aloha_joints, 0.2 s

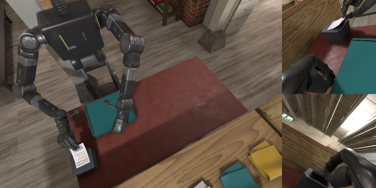R joints 19 42 -43 94 -74 -30 124, 577 -230 111, 83 18 -52, 53 -1 85, 0, tips 15 41 123, 24 52 124, 7 53 125, -10 43 56, -22 42 51. L joints 100 6 -148 71 -5 8 141, 557 5 48, -11 -13 -99, -77 64 0, 0, tips 16 -41 124, 24 -50 125, 6 -50 125, -10 -41 60, -21 -40 55. Torso joints 338. Base. Camera 853 83 932, -45 16 -88, 42 91 -5
[1.738, 0.103, -2.580, 1.239, -0.080, 0.134, 2.460, 0.00, 0.016, -0.041, 0.124, 0.024, -0.050, 0.125, 0.006, -0.050, 0.125, -0.010, -0.041, 0.060, -0.021, -0.040, 0.055, 0.334, 0.739, -0.757, 1.649, -1.285, -0.527, 2.167, 0.00, 0.015, 0.041, 0.123, 0.024, 0.052, 0.124, 0.007, 0.053, 0.125, -0.010, 0.043, 0.056, -0.022, 0.042, 0.051, 0.338, 0.000, 0.000, 0.000]

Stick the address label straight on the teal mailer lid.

[1.738, 0.103, -2.580, 1.240, -0.080, 0.133, 2.460, 0.00, 0.016, -0.044, 0.122, 0.023, -0.048, 0.124, 0.006, -0.048, 0.125, -0.010, -0.041, 0.061, -0.021, -0.040, 0.055, 0.339, 0.752, -0.751, 1.676, -1.237, -0.526, 2.125, 0.00, 0.016, 0.051, 0.120, 0.022, 0.046, 0.122, 0.006, 0.047, 0.122, -0.011, 0.044, 0.055, -0.022, 0.042, 0.051, 0.338, 0.000, 0.000, 0.000]
